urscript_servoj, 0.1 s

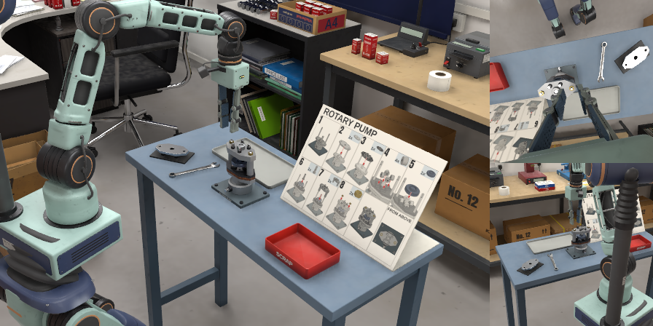R joints -6 18 -33 90 10 76 161, 475 -164 216, -1 0 -100, 17 99 0, 30. Torso joints 286. Base. Camera -782 -1147 981, 70 52 -49, 60 -80 2
servoj([-0.0970, 0.3149, -0.5697, 1.5681, 0.1695, 1.3186, 2.8151])
rq_move(200)
set_torso([0.286])
set_base([0.000, 0.000, 0.0000])

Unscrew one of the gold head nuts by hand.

servoj([-0.1113, 0.3363, -0.5774, 1.5424, 0.1805, 1.3205, 2.9048])
